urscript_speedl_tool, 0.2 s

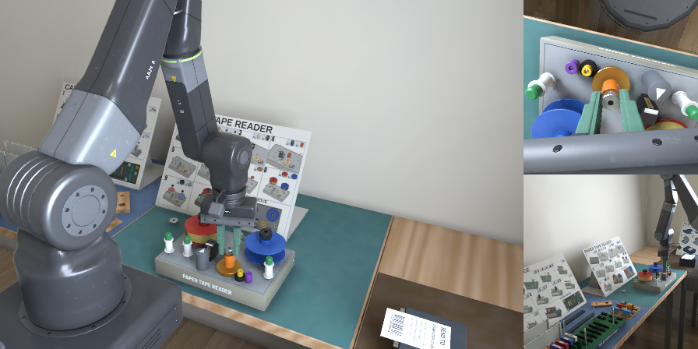R -51 544 759, 0 100 0, -99 0 12, 20. Base. Camera 1389, 2 43 90, 100 -4 0

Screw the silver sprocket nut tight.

speedl(in_tool([0.000, 0.000, 0.000, 0.00, 0.00, 0.64]), a=5)
rq_move(182)
set_base([0.000, 0.000, 0.00])
